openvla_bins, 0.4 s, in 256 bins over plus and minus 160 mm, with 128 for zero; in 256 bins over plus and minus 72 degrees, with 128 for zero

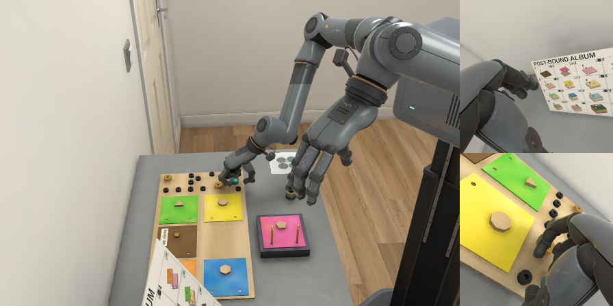R 25 99 1562, 4 82 57, -100 4 2, 21, tips 17 21 108, 26 72 109, 6 44 75, -13 40 67. L 153 33 800, 3 82 58, 79 -37 49, 96, tips 17 13 122, 29 -106 123, 6 -107 125, -18 -107 121. Base. Camera 1858, -3 -82 -58

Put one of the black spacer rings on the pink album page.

127 141 135 128 128 128 35 128 132 128 127 123 128 128 128 128 128 128 128 128 128 128 128 128 128 255 128 128 128 128 128 128 128 128 128 128 128 128 128 128 128
